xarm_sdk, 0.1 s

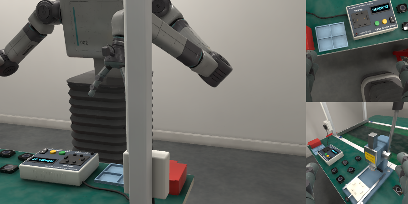R 596 -302 275, 59 73 -35, 75 -65 -10, 126, tips 0 -75 146, 12 74 147, -12 74 147. L 501 225 205, 38 -9 -92, -24 -97 0, 126, tips 0 75 145, 12 -74 147, -12 -74 147. Camera 1426 651 440, -92 -29 -25, -30 95 0
right.set_servo_cartesian([595.9, -301.7, 275.1, -164.4, -68.6, 34.6])
right.set_gripper_position(850)
right.move_thumb(0.0, -74.9, 145.6)
right.move_index(11.5, 73.6, 146.7)
right.move_middle(-11.5, 73.6, 146.7)
left.set_servo_cartesian([500.9, 225.3, 204.6, -179.9, -23.2, -13.9])
left.set_gripper_position(850)
left.move_thumb(0.0, 75.0, 145.0)
left.move_index(11.5, -74.1, 146.8)
left.move_middle(-11.5, -74.1, 146.8)

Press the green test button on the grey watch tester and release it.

finish()
